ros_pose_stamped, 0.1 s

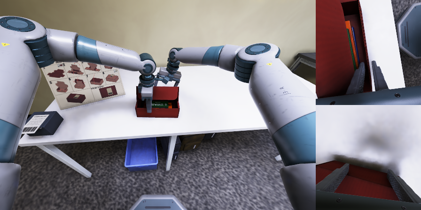R 754 -34 60, 0 26 -96, -1 -96 -26, 110. L 584 47 78, 1 0 -100, -100 2 -1, 20. Base. Head 0 44. Camera 139 0 540, 72 0 -70, 0 -100 0
right_pose: {position: {x: 0.7541, y: -0.0344, z: 0.0598}, orientation: {x: -0.991, y: 0.008, z: -0.001, w: 0.133}}
right_gripper: {position: 0.1098}
left_pose: {position: {x: 0.5841, y: 0.0468, z: 0.0784}, orientation: {x: -0.701, y: 0.713, z: -0.002, w: 0.002}}
left_gripper: {position: 0.0205}
base: {forward: 0.0000, left: 0.0000, turn_left: 0.000}
head: {pan: -0.001, tilt: 0.766}

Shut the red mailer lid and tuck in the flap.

right_pose: {position: {x: 0.7527, y: -0.0338, z: 0.0592}, orientation: {x: -0.991, y: 0.004, z: 0.001, w: 0.132}}
right_gripper: {position: 0.1099}
left_pose: {position: {x: 0.5844, y: 0.0465, z: 0.0770}, orientation: {x: -0.702, y: 0.712, z: -0.002, w: 0.002}}
left_gripper: {position: 0.0207}
base: {forward: 0.0001, left: -0.0001, turn_left: 0.000}
